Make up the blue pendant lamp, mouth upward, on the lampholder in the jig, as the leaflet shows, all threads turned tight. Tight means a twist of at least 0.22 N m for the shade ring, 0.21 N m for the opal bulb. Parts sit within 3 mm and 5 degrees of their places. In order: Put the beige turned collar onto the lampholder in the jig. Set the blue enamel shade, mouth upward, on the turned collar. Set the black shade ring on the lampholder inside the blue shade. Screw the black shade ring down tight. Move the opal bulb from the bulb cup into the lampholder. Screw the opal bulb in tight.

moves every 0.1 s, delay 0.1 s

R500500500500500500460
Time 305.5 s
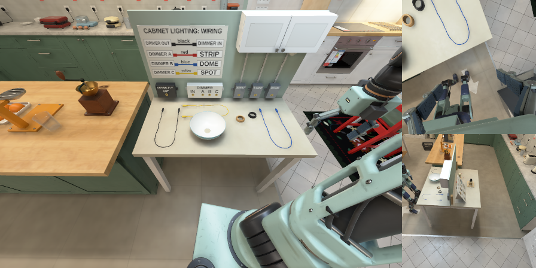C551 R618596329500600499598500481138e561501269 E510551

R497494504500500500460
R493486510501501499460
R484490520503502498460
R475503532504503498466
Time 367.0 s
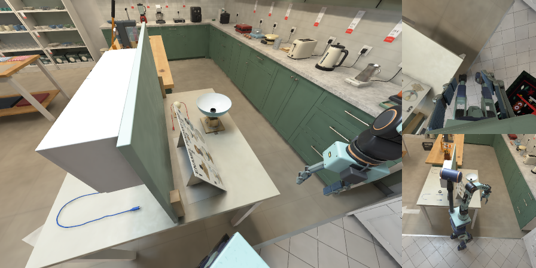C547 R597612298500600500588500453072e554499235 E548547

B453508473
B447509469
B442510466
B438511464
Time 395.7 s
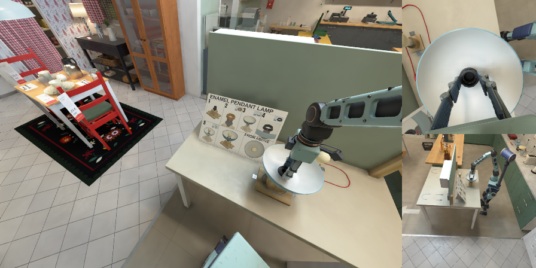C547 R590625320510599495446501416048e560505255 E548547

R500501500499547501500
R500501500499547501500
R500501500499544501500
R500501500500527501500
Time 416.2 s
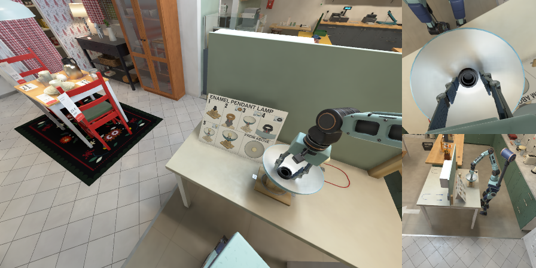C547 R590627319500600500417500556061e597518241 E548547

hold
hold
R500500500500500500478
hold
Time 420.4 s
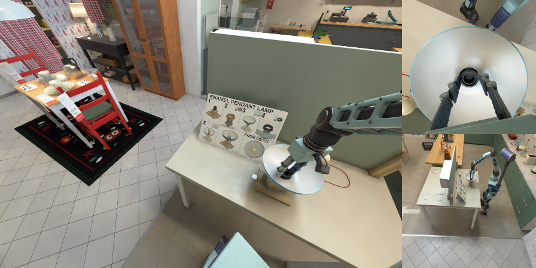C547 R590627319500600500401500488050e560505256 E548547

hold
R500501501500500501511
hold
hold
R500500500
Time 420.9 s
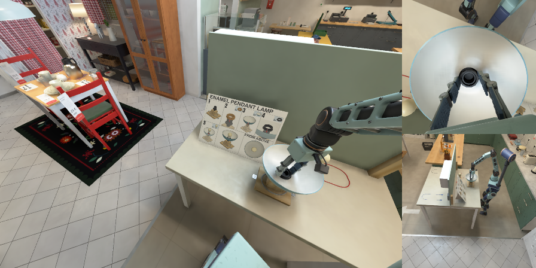C547 R590628320500600500401500488056e560505256 E548547

R500500499500496500500
R500500500500478499500
R500500500500458500500
R500500500500449500500
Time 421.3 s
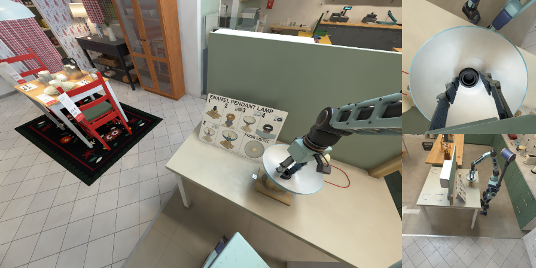C547 R590628319500600500403500474061e561505256 E548547

R501500500501446500500
R500500500501447500500
R500500500500447500500
R499500500500447499500
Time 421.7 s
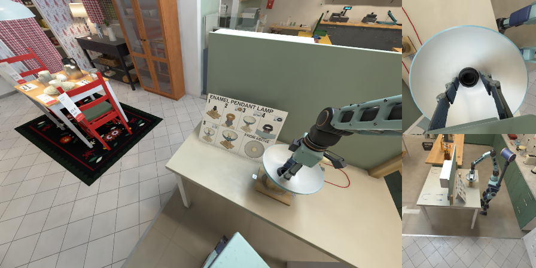C547 R590628319500600500451500413061e564506255 E548547

R500500500501447500500
R500500500501447500500
R500500500500447500500e511502495
R500500500500448499500
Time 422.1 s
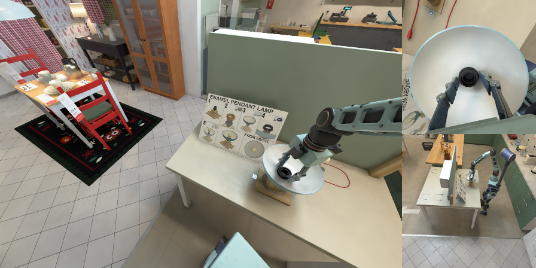C547 R590628319500600500529500404061e566506253 E548547

R500500500501448500500
R499500500500448500500
R500500500500447500500
R500500500501447500500
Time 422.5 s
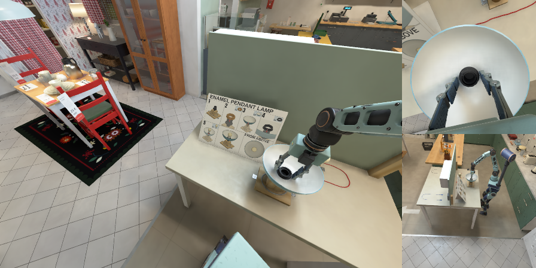C547 R590628319500600500589500455061e571507251 E548547

R500500500501447500500
R500500500501447499500
R500500500501447499500
R500500500500447500500e516505494
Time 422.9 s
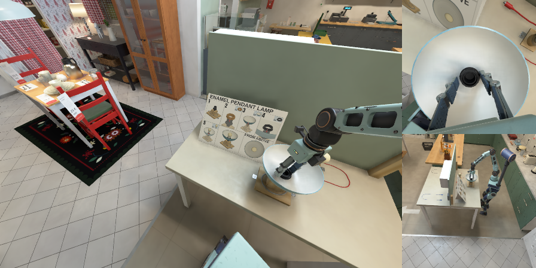C547 R590628319500600500594500534061e575508249 E548547

R500500500500447500500
R500500500501448500500
R499500500501447500500
R500500500501447499500
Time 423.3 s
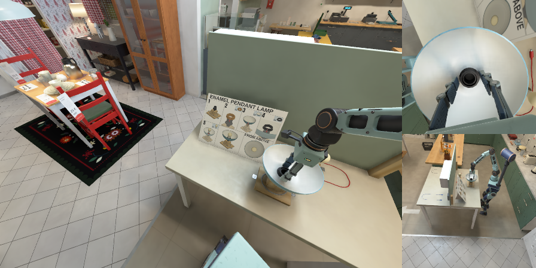C547 R590628319500600500541500591061e582510247 E548547

R500500500501448499500
R500500500501448500500e523512492
R500500500500447500500
R500500500500447500500
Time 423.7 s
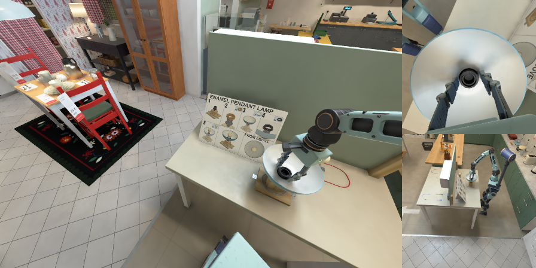C547 R590628319500600500462500593061e590514244 E548547

R499500500501451500500
R500500500501470500500
R500500500500490500500
hold
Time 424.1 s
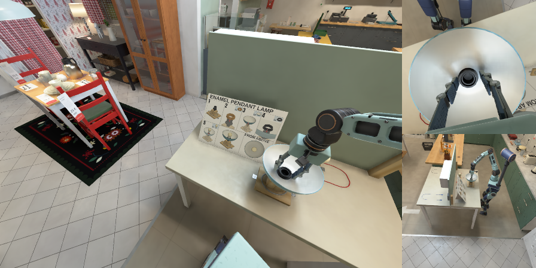C547 R590628319500600500413500550061e598519241 E548547

R500500500500500500500
hold
R500500500500500500477
hold
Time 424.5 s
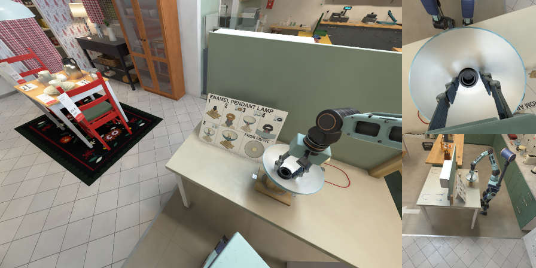C547 R590628319500600500412500548061e598519241 E548547

hold
hold
hold
hold
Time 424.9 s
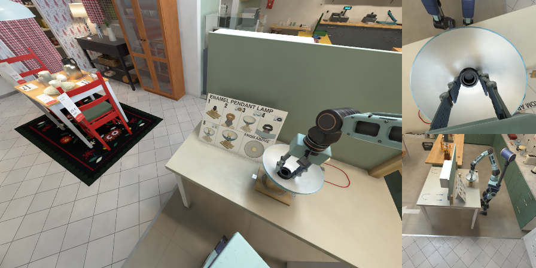C547 R591628319500600500412500548050e598519241 E548547

hold
hold
R498500501500504500500
R498501501500522501500
R498501501500542501500
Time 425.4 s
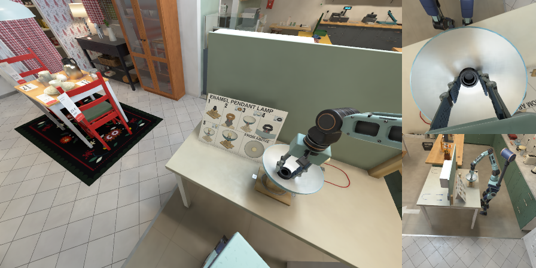C547 R591628319500600500416500554050e598519241 E548547

R498501501500551500500
R499501501499553501500
R499501501499553501500
R499501500499552500500
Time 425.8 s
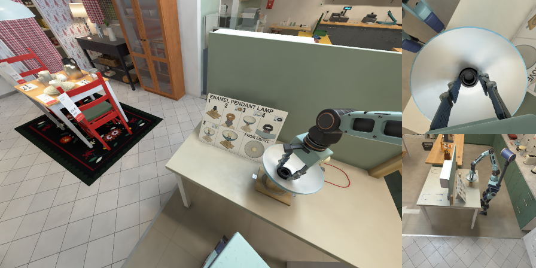C547 R590628319499600500476500597050e589513244 E548547

R499501500499552500500e484492506
R499501500499552500500
R499501500499552501500
R499501499499552501500
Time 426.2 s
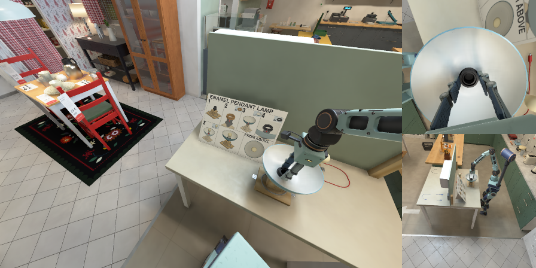C547 R590628320500600501553499585050e581510247 E548547

R499501499498552501500
R499501499498552501500
R499501499498552501500
R499501499499552502500
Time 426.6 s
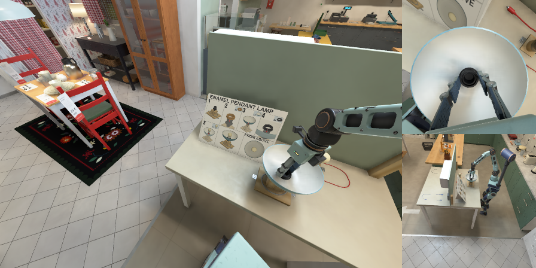C547 R590628320501600501598499522050e574507249 E548547

R499501499499552502500
R499501499499552502500e495500504
R499501499499552501500
R498501499499551501500
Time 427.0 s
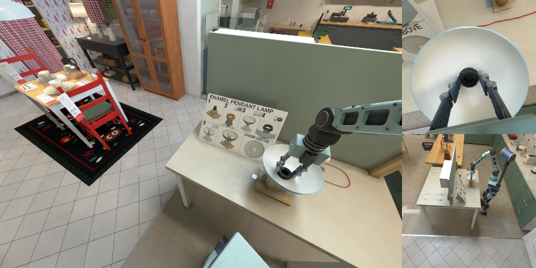C547 R591628320501600500584500445050e570506252 E548547

R498501499500552501500
R498501499500553501500
R498501499500552501500
R498501499500552501500
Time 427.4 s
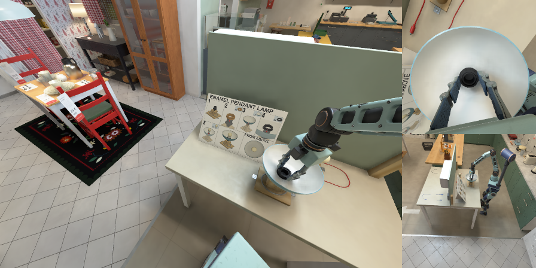C547 R591628320501600500519500402050e566506254 E548547

R498501500500552501500
R498501500500552501500
R498502500500551501500
R499502500500550501500e498500502
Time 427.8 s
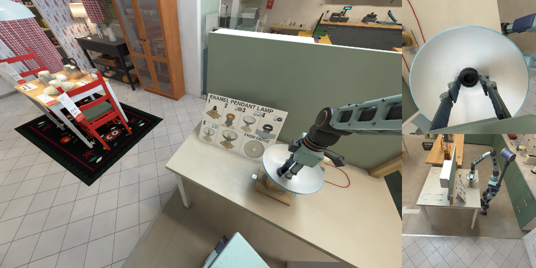C547 R590628319500600500444500417050e563506255 E548547

R499501500500544501500
R499501500500535501500
R499501501499525501500
R499501501499518501500
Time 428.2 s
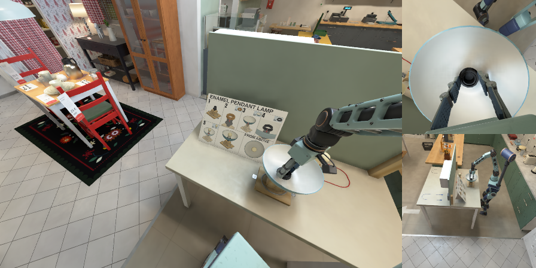C547 R590628319500600501406500465050e561505256 E548547

R499501501500513501500
R499501500500509501500
R500501500500507500500
R500501500500506500500
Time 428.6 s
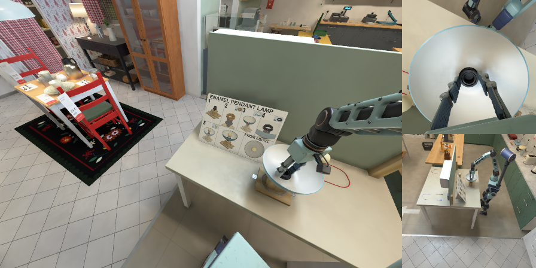C547 R590628319500600500402500482049e560505256 E548547

R500501500500504500500
R500501499499503500500
hold
R500501499500501500500
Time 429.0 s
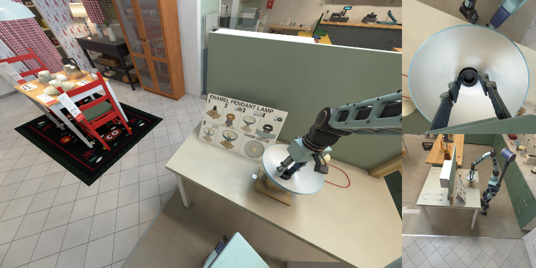C547 R590628320500600500401500488049e560505257 E548547

hold
hold
R500501500500503500500
R500501500500506500500
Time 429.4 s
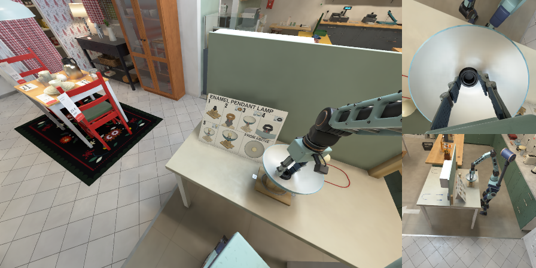C547 R590628319500600500401500489049e560505257 E548547

R500501500500507500500
R500500500500500500500
hold
hold
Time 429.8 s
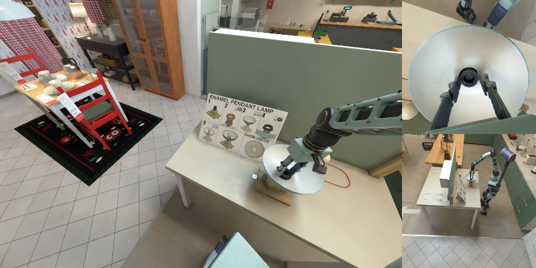C547 R590628319500600500400500494048e560505257 E548547

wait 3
R500500500500501500500
R500500500500503500500
R500500500500504500500
R500500500500504500500
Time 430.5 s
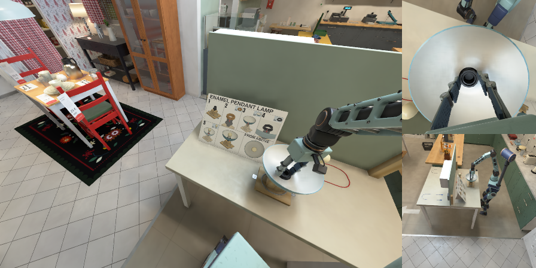C547 R590628319500600500400500494048e560505257 E548547

hold
hold
hold
R500500500500502500517
hold
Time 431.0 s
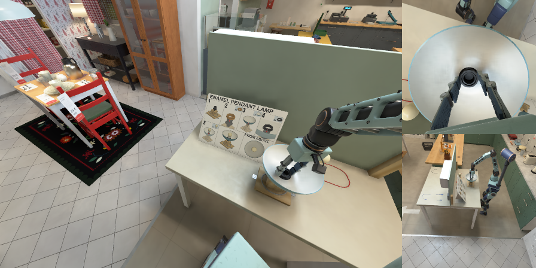C547 R590628319500600500400500496048e560505257 E548547

hold
hold
hold
hold
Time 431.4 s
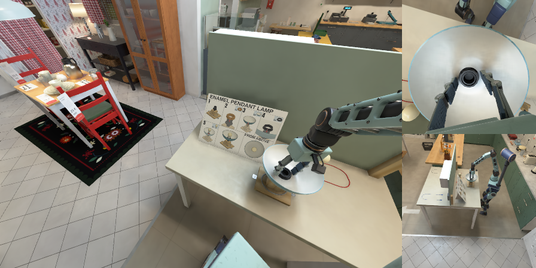C547 R590628319500600500400500497065e560505257 E548547

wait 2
R500488500500499500518
R501474501500497500500
R507463503500491500500
R515458506500484500500
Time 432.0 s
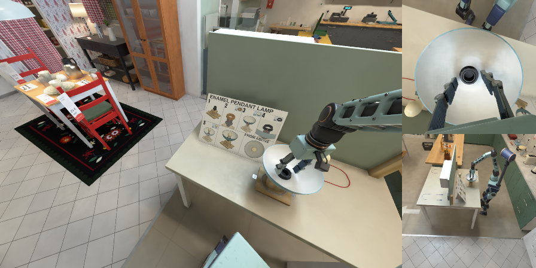C547 R590623320500600500400500495071e558504254 E548547

R526463511500480500500
R536471515500477500500
R544481518499474500500
R547488519500472500500
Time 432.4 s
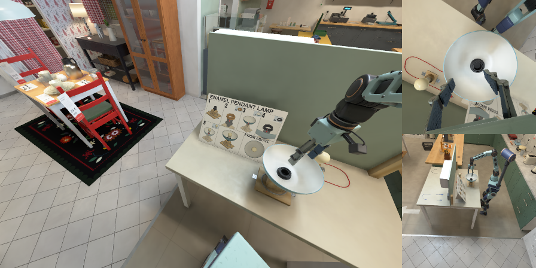C547 R601606324500600501406500467084e561504253 E548547

R548495519500471500500
R549499519500470499500
R548502520501470499500
R547505519501471499500
